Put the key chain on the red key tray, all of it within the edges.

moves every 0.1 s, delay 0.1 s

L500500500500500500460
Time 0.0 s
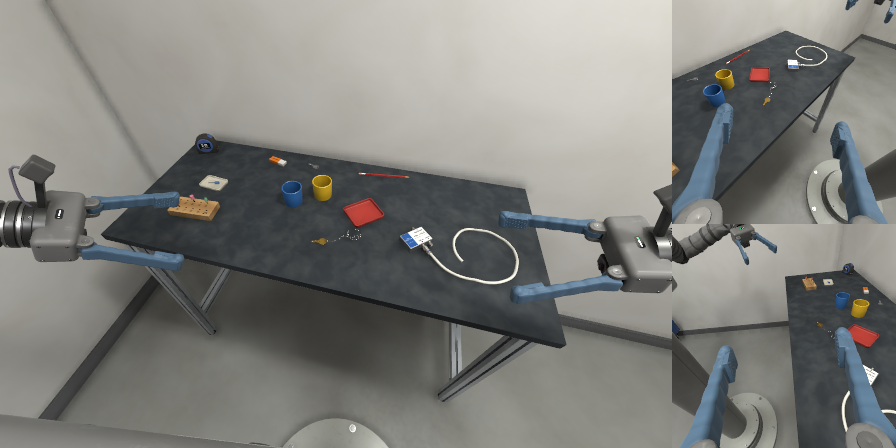C549 R568597315409534523522494597124e619629237 L434599330581546535535509407124e359595230

L505501503500500501460
L512503507499500502460
L526507515498500504460
L542511524496499506463
L545512526496499506500
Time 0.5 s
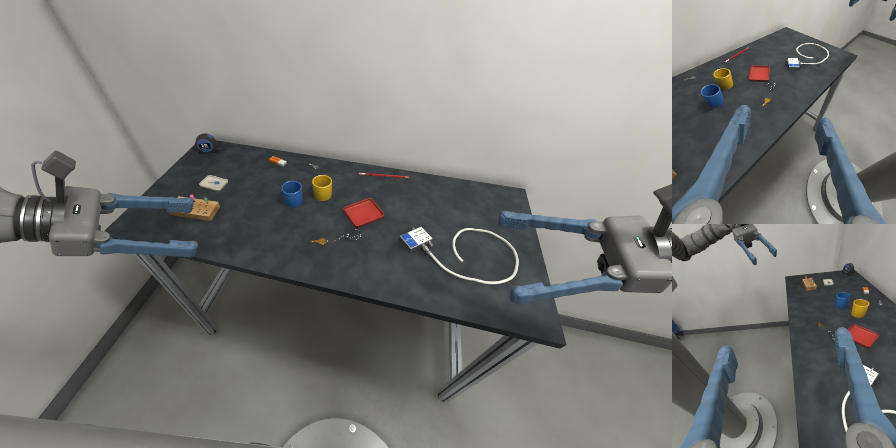C549 R567597315409534523522494597124e619629237 L442601334580550534535508407073e356590239

L535511520497499505500
L523508514
L518506510499499502500
L517505510499499502500e498469524
L515505510499499503500
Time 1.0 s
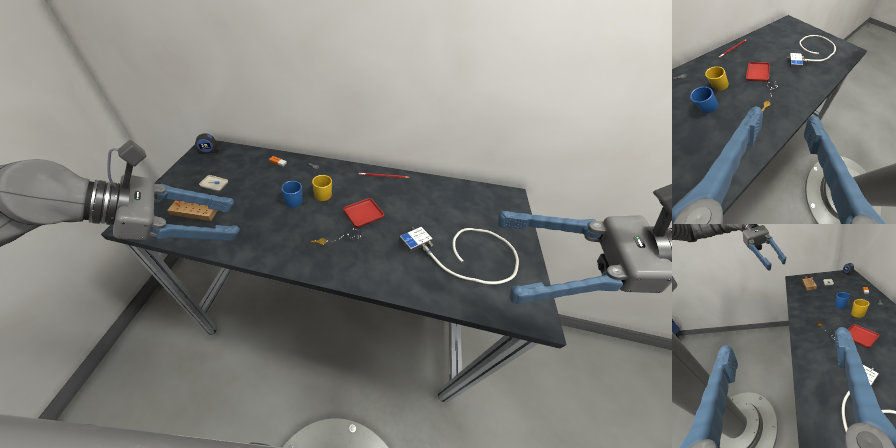C549 R568597315409534523522494597124e619629237 L455605341576556533535507407055e353572254

L514505510499499502500e505506522
L515506510499500502500e508522521
L523509514498500503500
L534513520497499505500
L545517526496499507500
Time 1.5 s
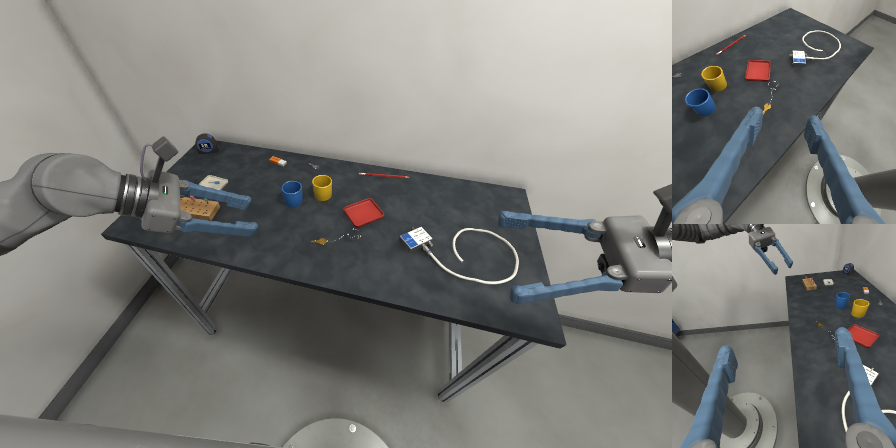C549 R567597315409534523522494597124e619629238 L463609346574560531535506407055e358582266

L554521531495499508500
L560526534495499509500
L562530535495499510500
L562533535495498510500
L560537534495498510500
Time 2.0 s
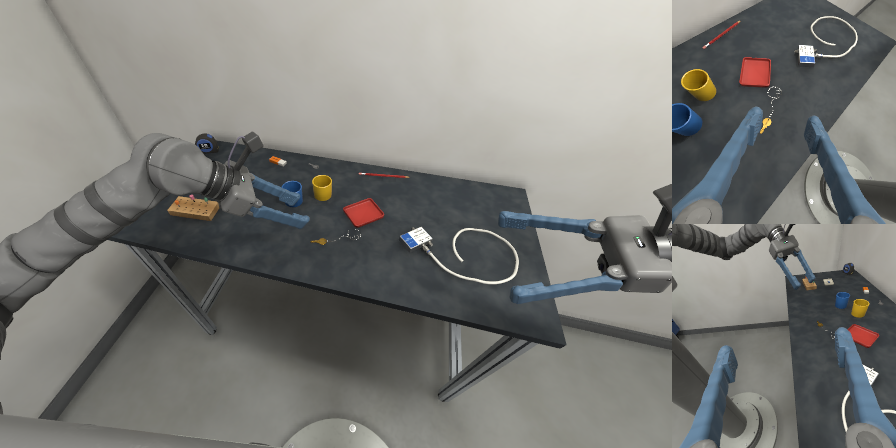C549 R567597315409534523522494597124e619629237 L487620361565571527535503406055e381599295

L558542532495498510500
L554549530495499510500
L549554527495499510500
L540556522496499508500
L530554516497499506500
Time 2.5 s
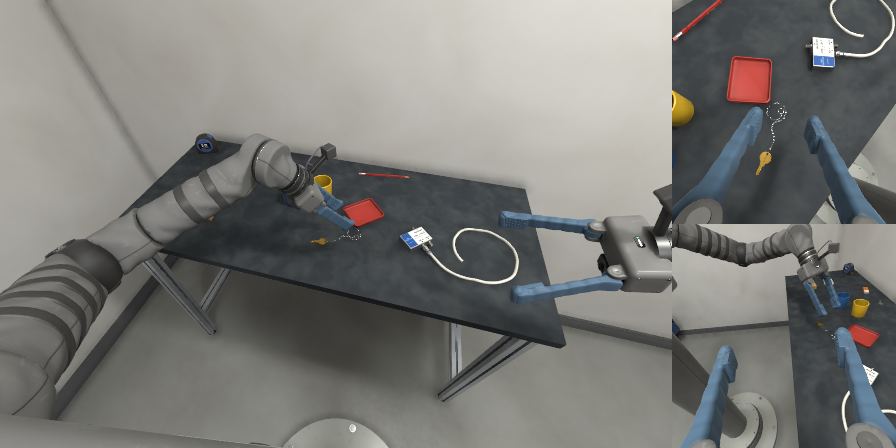C549 R568597315409534523522494597124e619629237 L510640373554581521536500407055e407603312

L518544509e528518500
L510532505e516516496
L504519502
hold
hold
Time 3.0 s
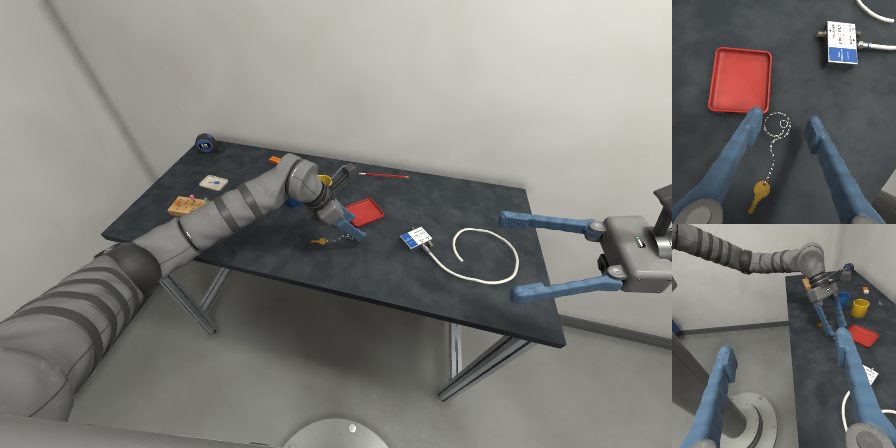C549 R568597315409534523522494597124e619629237 L515653376552583520537500407055e415608313

hold
hold
L499505500
L499510499
L499514499
L499516499
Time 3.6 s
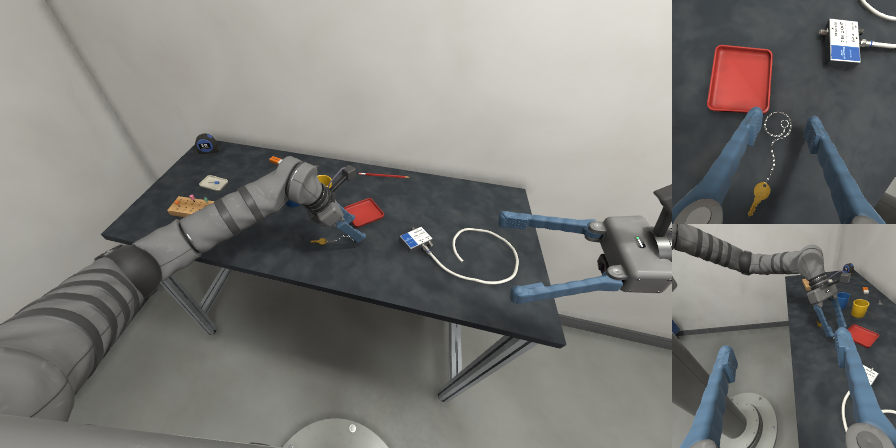C549 R568597315409533523522494597124e619629237 L515655376552583520537500407055e415609312

L500514500
L500510500
hold
hold
hold
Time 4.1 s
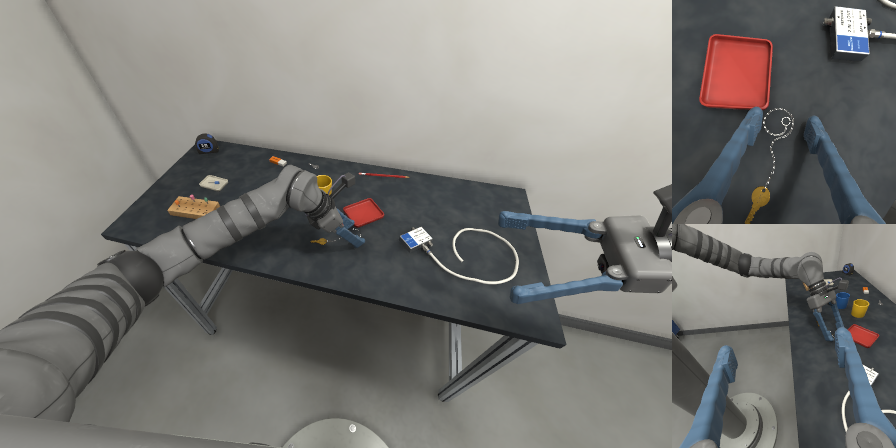C549 R568597315409533523522494597124e619629237 L515659376552583521537500407055e415610311

L501505500500500500490
L502506500500500500490
L502507500500500500490
L502507500500499500490
L502507500500500500460
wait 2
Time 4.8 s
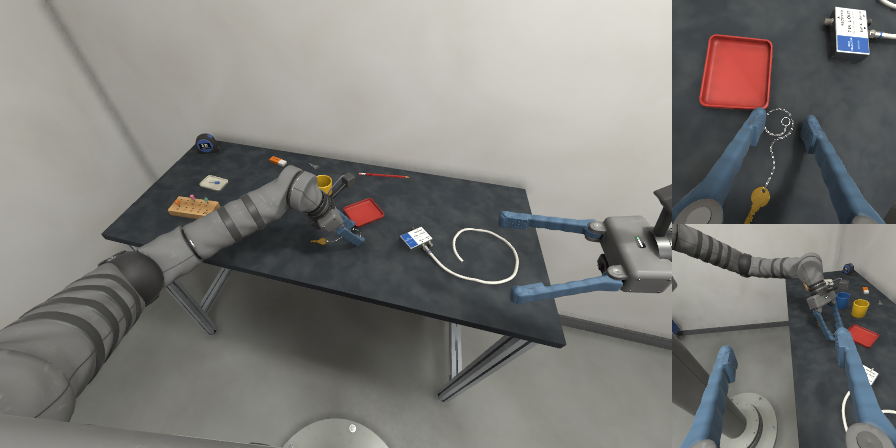C548 R571591318409534523523494597124e622624240 L518654379552583521536500407047e419605314

hold
hold
hold
L501504500500500500497
hold
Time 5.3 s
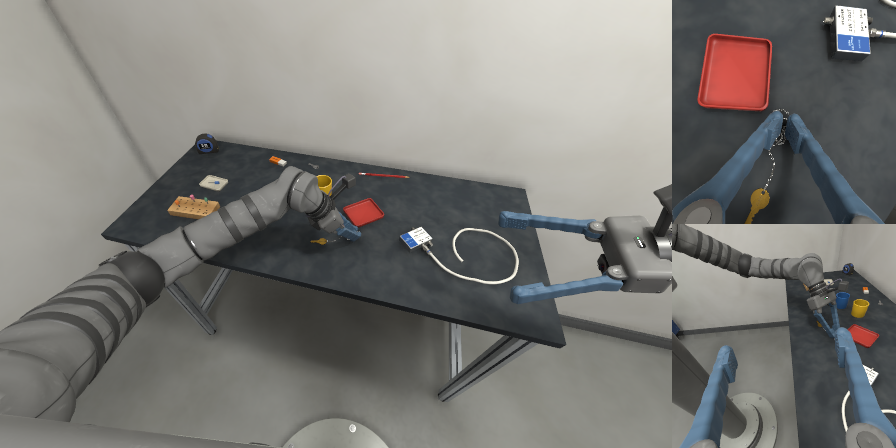C548 R571591318409534523523494597124e622624240 L519654379552583520536500407001e419606314

hold
hold
hold
hold
hold
hold
